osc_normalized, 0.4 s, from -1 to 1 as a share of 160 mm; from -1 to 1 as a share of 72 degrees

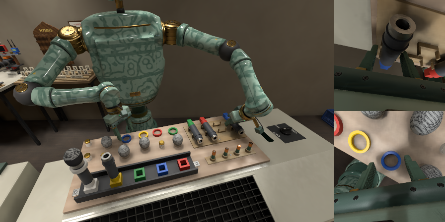R 351 -72 36, 15 14 -98, 70 -71 0, 63. L 408 456 26, -53 1 -85, 0 -100 -1, 49. Base. Camera 902 18 523, -80 17 -58, 23 97 -4

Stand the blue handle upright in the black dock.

[0.000, 0.000, 0.000, 0.000, 0.000, 0.000, -0.14, 0.002, 0.000, -0.008, 0.000, 0.000, 0.000, 0.11, 0.000, 0.000, 0.000]
